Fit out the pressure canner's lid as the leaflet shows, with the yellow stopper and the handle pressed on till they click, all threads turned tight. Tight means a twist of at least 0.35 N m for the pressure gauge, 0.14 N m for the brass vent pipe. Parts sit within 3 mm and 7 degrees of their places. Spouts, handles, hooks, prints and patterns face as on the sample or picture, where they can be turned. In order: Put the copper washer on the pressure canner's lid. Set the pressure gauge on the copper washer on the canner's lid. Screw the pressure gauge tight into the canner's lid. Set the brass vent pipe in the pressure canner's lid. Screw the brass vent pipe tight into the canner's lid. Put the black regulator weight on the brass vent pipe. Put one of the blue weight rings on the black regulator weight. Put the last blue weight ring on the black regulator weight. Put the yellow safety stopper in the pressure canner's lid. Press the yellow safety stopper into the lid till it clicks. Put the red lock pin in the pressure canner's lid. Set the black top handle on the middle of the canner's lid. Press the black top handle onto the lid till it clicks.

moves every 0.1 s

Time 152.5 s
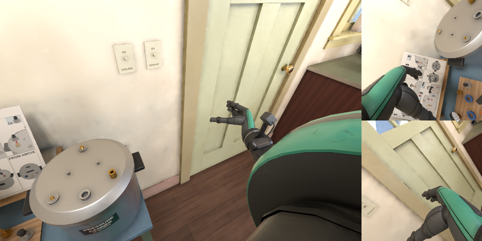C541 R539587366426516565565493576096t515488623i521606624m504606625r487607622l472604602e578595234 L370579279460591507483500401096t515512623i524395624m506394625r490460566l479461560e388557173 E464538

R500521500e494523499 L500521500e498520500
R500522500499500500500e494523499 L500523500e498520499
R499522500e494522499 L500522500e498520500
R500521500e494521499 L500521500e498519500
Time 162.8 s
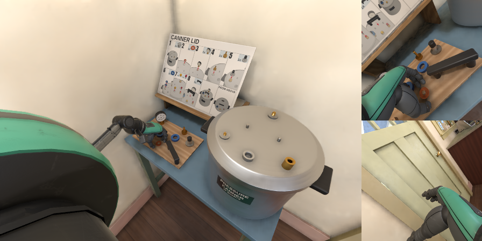C544 R637582221542516589591493458096t515488623i521606624m504606625r487607622l472604602e518594155 L463647369500600500423500436041t515482624i524425625m506425625r490460566l478461560e409591280 E538538

hold
Lt500495500i500504500m500505500
hold
Lt500495500i500504500
Lt500496500i500504500m500505500
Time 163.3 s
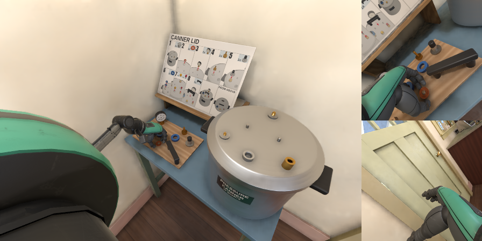C544 R637582221542516589591493458096t515488623i521606624m504606625r487607622l472604602e518594155 L463647369499600500423500436033t515477624i524429625m506430625r490460566l478461560e409591280 E538538

Lt500496500i500504500m500505500
Lt500496500i500504500m500505500
Lt500496500i500504500m500505500
Lt500496500i500504500m500505500
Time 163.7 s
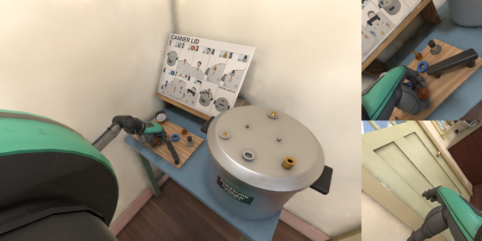C544 R637582221542516589591493458096t515488623i521606624m504606625r487607622l472604602e518594155 L463647369499600500423499436024t515474624i524434625m506436625r490460566l478461560e409591280 E538538

Lt500495500i500504500m500505500
Lt499500500i500504500m501500500
Li500502500
Lt500494499m500503499l501500499
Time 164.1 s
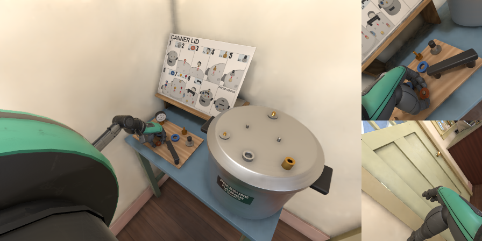C544 R637582221542516589591493458096t515488623i521606624m504606625r487607622l472604602e518594155 L463647369499600500423500436023t515475625i524436626m507437626r490460566l478461560e409591280 E538538

Lt501489498i499503499m499506498r500500497l501500498
Lt501486496i499504498m499507497l501500497
L500500500i499505498r500500497
L500497500t501487497m500507498r500500497l501500497
